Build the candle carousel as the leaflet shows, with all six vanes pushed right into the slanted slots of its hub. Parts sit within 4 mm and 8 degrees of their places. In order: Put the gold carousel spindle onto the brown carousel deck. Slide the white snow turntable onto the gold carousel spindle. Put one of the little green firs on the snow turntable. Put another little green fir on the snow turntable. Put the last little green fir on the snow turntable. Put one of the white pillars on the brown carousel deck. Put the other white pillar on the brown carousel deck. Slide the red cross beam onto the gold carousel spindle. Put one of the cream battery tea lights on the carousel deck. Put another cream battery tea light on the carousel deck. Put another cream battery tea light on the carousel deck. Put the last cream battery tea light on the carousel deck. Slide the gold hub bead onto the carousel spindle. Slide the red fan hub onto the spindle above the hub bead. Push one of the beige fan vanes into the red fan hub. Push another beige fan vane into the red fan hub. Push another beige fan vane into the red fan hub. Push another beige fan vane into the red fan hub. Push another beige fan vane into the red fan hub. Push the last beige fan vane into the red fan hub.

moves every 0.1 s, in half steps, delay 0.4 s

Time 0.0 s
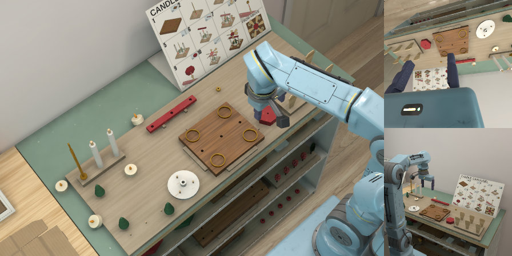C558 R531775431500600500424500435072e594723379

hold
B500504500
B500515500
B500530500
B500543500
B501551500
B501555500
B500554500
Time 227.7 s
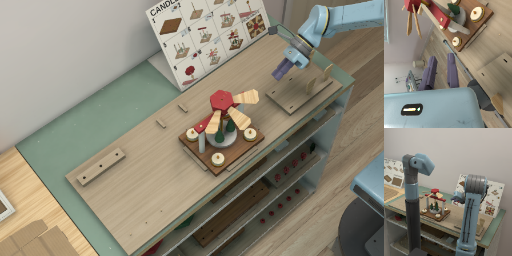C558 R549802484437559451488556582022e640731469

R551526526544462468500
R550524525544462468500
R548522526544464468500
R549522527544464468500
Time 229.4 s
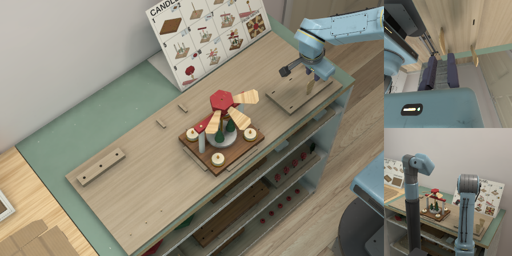C558 R579821500513599511436500576022e636731462

R503516498
R505532496
R504542495
R504542495
R502538496
R502532499
R502520499
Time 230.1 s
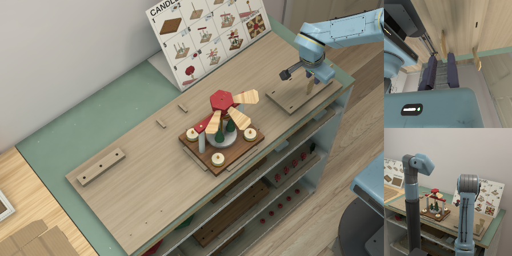C558 R579826499513598511436500576022e634731462

R503510498
R502504496
hold
hold
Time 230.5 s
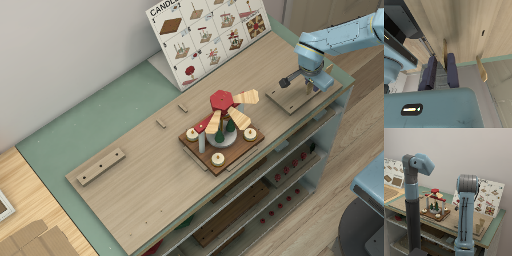C558 R580834499513598511436500577022e631733463

R500500500500500500478
hold
hold
hold
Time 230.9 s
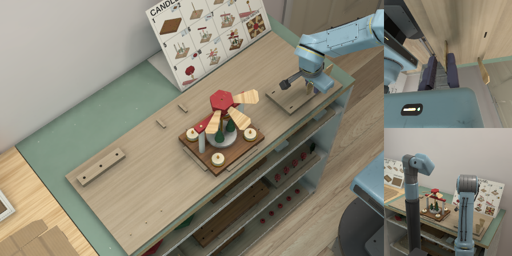C558 R580834498513599511436500576022e630733463

hold
hold
hold
R498498501500500500500
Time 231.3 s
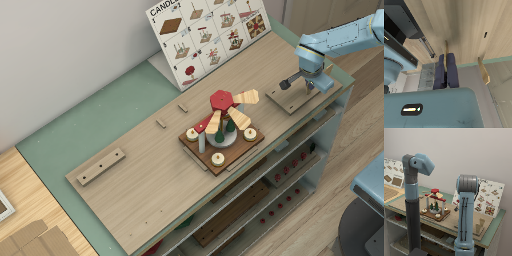C558 R580834498513599511436500576002e630733463

hold
hold
hold
R500488503
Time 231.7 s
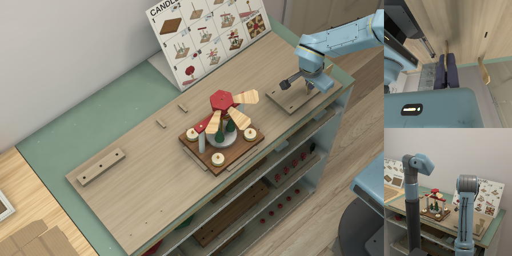C558 R580834498513599511436500577002e630733463

R498474501
R497458500498500501500
R489448499493502501500
R465444494471508502500
R437444488450514504500
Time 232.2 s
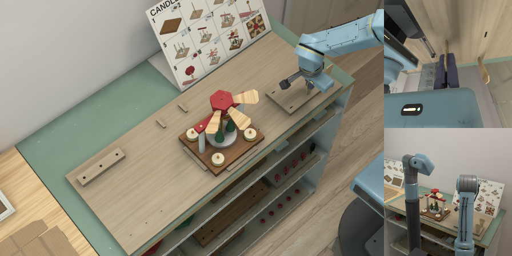C558 R580833498514598510436501576002e631733463

R422444487437516504500
R418444486435516505500
R416448487434518506500
R412450485431518506500
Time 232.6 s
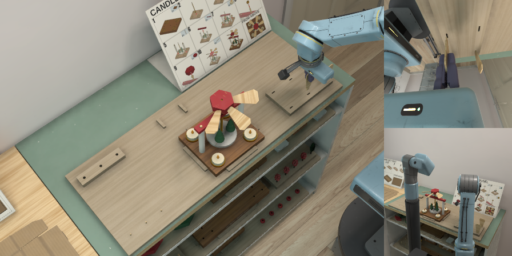C558 R577823497513599501438507578002e633732464

R412456488432518504500
R409460487432518504500
R405464488431518506500
R401470491431518506500
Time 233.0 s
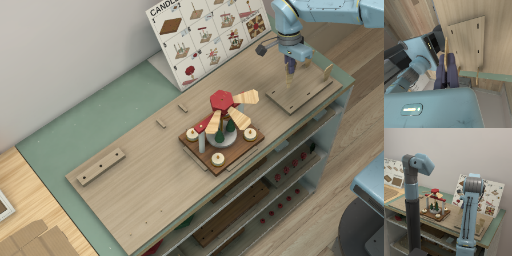C558 R559810495507589454447542574002e622741477

R403472492434518506500
R407476491438516505500
R432486482457512503500
R460496478476508501500
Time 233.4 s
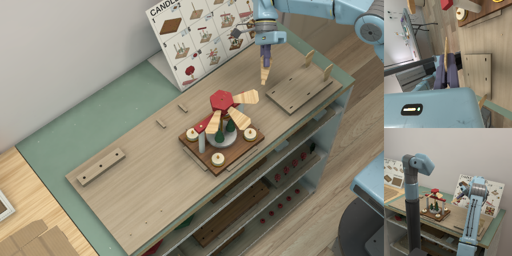C558 R539801492496556417453572551002e610757493

R484498482
hold
hold
hold
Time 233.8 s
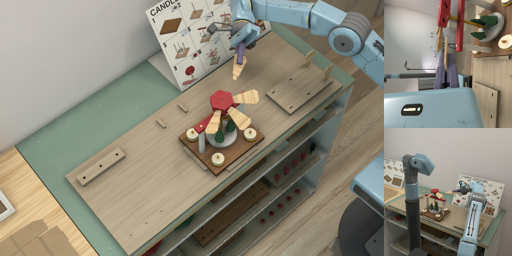C558 R520796490484517403455586523002e598776499

R493502485
R488502469
R488502461
R489500466
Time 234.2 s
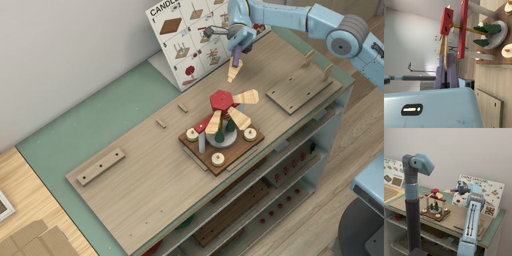C558 R518795488483513402455587520002e597777498

R494500479
hold
hold
hold
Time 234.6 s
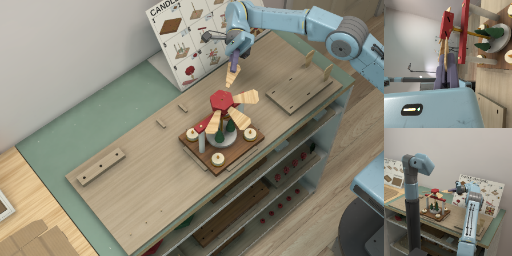C558 R516796483483513402455587520002e596775495

hold
hold
hold
R499500498500500503500
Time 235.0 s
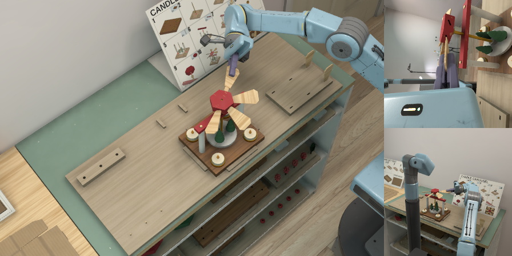C558 R515796480483513402455587520002e596774493

R498500497
R499500496
R499500496
R498500494
R497500492
R497500492
R498500494
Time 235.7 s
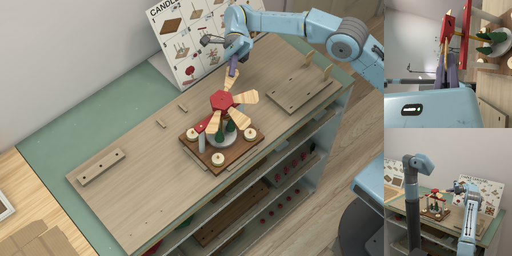C558 R515796479482513402454587520002e596774493

R498500494
R499500493
R499500496
hold
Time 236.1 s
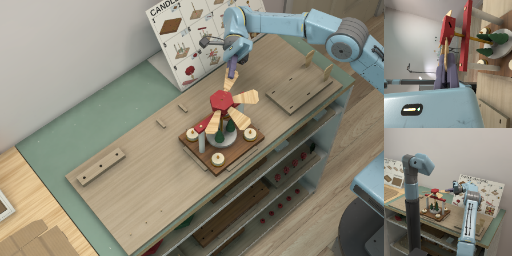C558 R515796478482513402454587520002e596774492

hold
hold
hold
R499498496504500502500
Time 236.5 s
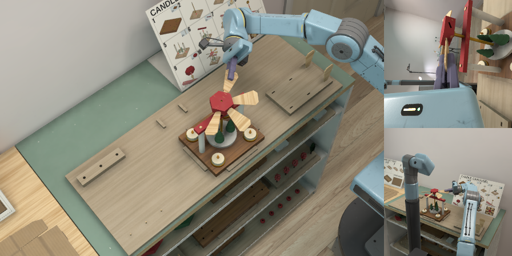C558 R514796477482513402454587520002e595773492

R497496492507500502500
R497496490506500501500
R495500491
R497500490502500499500
R497500490
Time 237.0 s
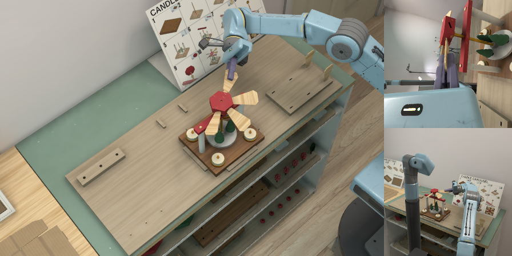C558 R514796477482514403454586521002e595773491

R498500491
R497502492
hold
R499500498
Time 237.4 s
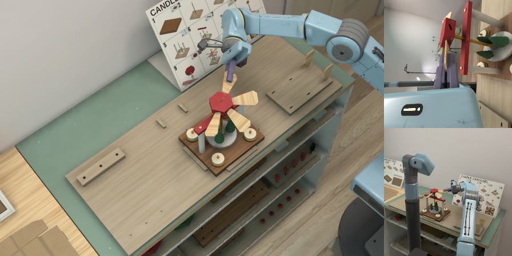C558 R513795474482517403454586523002e595772490

hold
hold
R500502500
hold
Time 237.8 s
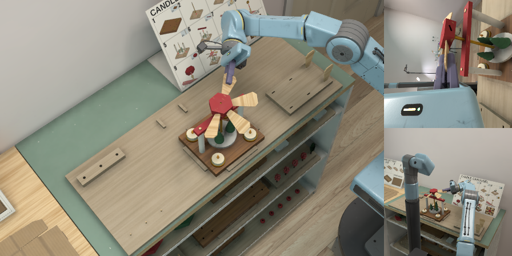C558 R513795473482517403454586523002e595772489

R501504504498500501500
R501504507496500501500
R500506510493500501500
R500506510493500501500
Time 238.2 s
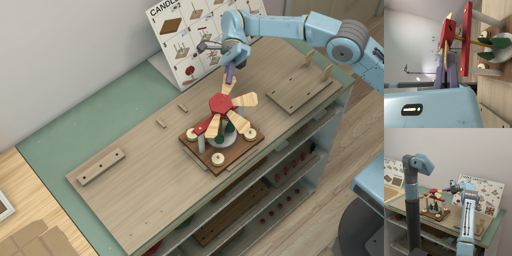C558 R513795473482517403454586523002e595772489

R500504510494500502500
R502504509496500501500
R505502504497506500500
R507500499497514500500
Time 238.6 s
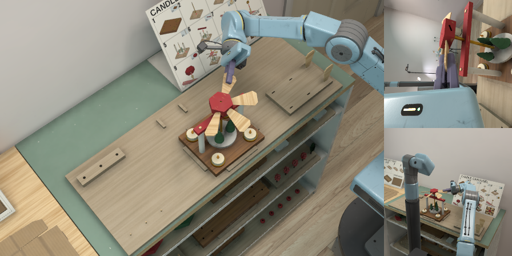C558 R513796474482513402453586520002e595773490

R514500495500522500500
R518500494500530500500
R521498488500538500500
R522500486501544502500
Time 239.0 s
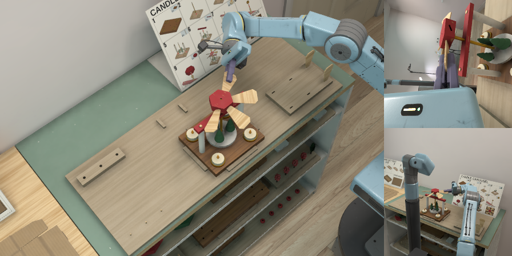C558 R513797476480509402453587517002e595773492

R524500482501550502500
R524498479500556500500
R522498473499558498500
R519500472500556500500
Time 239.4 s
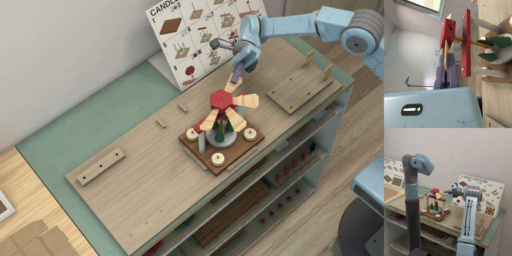C558 R517797474459508409458587526002e604759486

R516500475498552501500
R512500476498544501500
R508500481500536500500
R503500488500526500500
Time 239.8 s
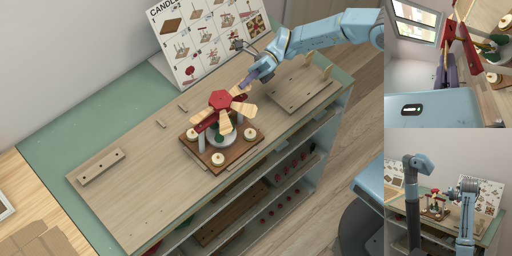C558 R521797470430508429470587540002e617743473

R501500492500516500500
hold
hold
hold
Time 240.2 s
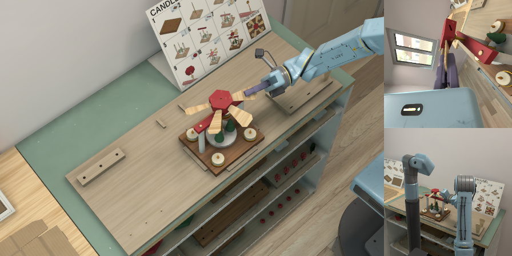C558 R525797465410508458486587548002e625735462

hold
hold
R500500500498500501519
hold
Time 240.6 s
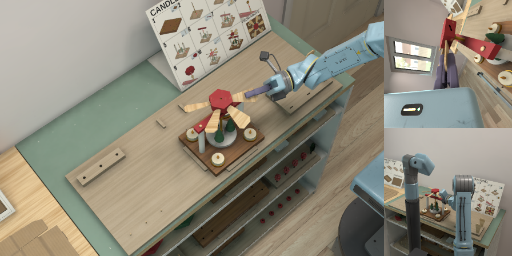C558 R525797463406509468491586549002e627734459

hold
hold
hold
hold
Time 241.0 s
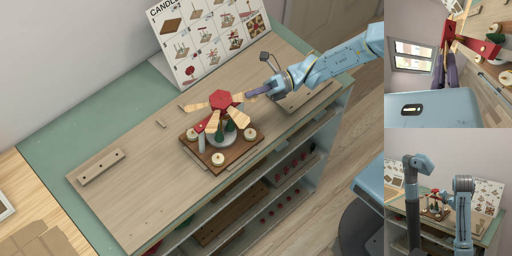C558 R525797463406508468491587549011e626734459

hold
R500506503
R499512508
R504508518
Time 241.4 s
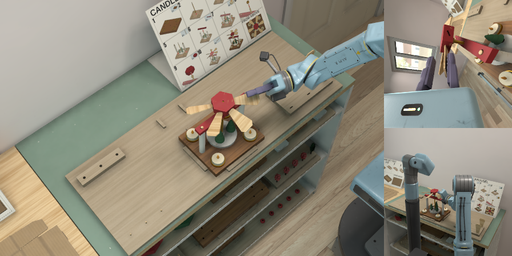C558 R525797463406508468491587549025e626734459

R511498527
R523484543
R532476554503500498500
R538480559509494493500
R540492555517484486497
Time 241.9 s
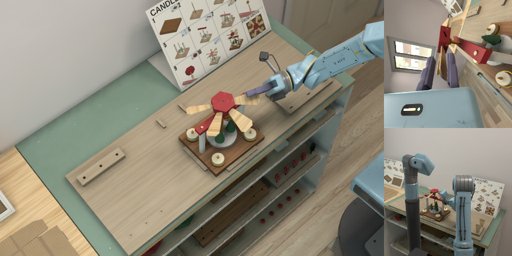C558 R525799465406508467490587549025e625735461

R542508551528476481500
R544520544536470475500
R546526546541466471500
R548528549542464470500
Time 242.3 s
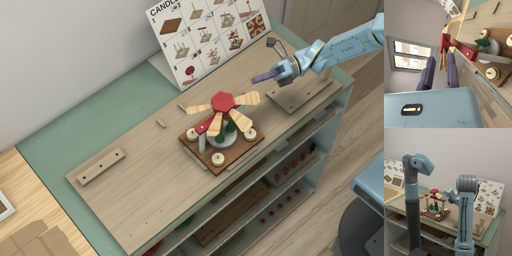C558 R532795476407511466492585552025e631733464

R551530549542464470500
R553530552544464468500
R552528553544464468500
R553528555544462468500
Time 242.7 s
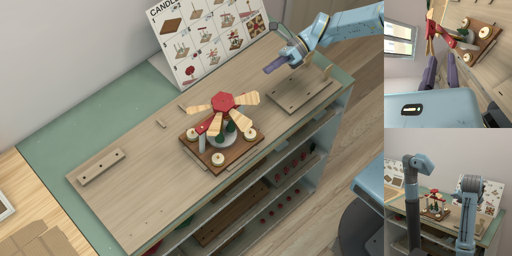C558 R542798486420537453492571570022e635732468

R552528553544462468500
R553526555545462467500
R550524555544464468500
R551524556544462468500
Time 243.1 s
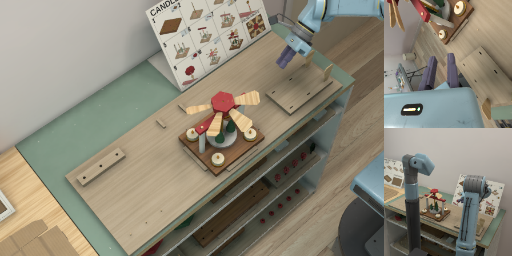C558 R553804497445568452484548586022e634733471

R553524558544462468500
R551522559544462468500
R549524556542464470500
R543528552541466471500
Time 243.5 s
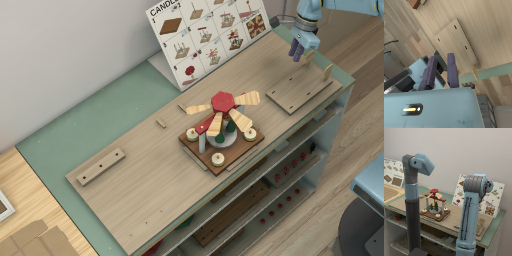C558 R564809508472589464470527591022e632735472

R532532538531474478500
R515534519516486488500
R505526506
R500512500502498499500
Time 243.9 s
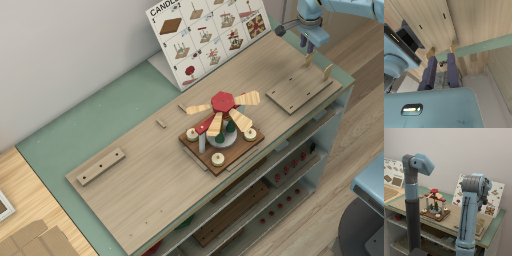C558 R577815523503600495446506584022e629735471

hold
hold
hold
hold
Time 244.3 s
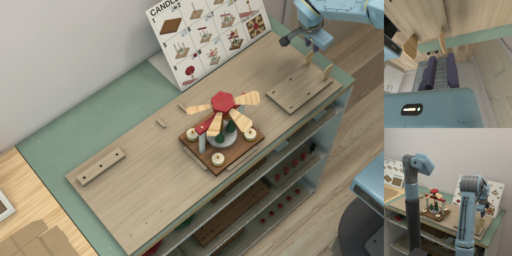C558 R581821528513599510436500577022e627736470

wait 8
R500516497
R502532496
R504540495
R504542495
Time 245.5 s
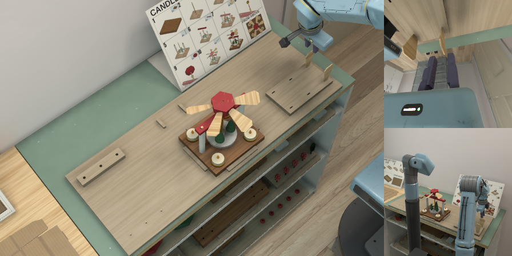C558 R581821528513598511436500577022e627736470

R502538496
R500532497
R503520498
R503510498
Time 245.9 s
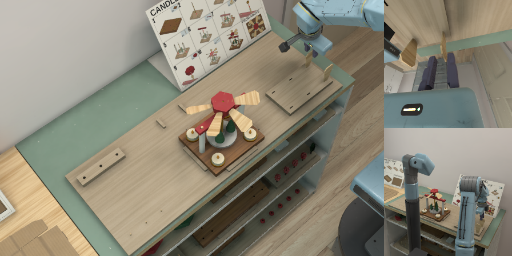C558 R582827527513598511436500577022e625737471

hold
hold
R500500500500500500478
hold
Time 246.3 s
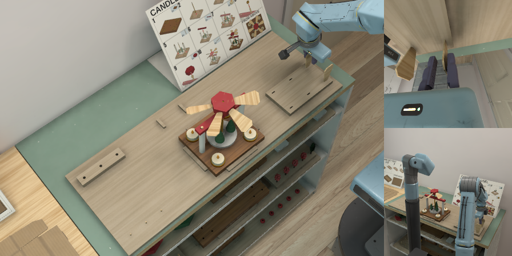C558 R582834527513598511436500577022e623739472

hold
hold
hold
hold
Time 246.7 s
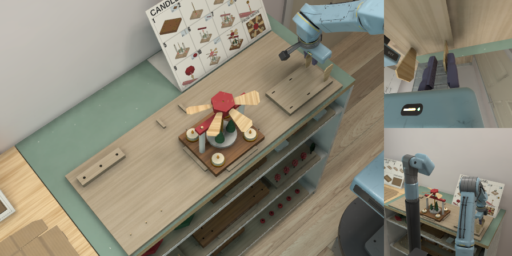C558 R582834526513598511436500577022e623739471

hold
hold
R498488501
R498474501
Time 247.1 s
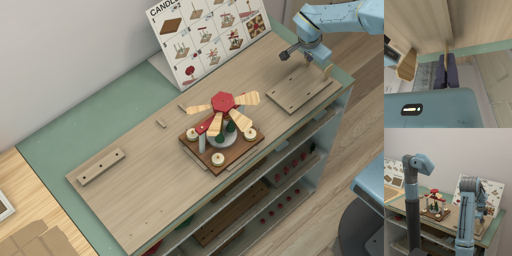C558 R582834526514598511436501577002e623739471

R497458500498500501500
R488450494494502502500
R459450474472508504500
R430456453450512504500
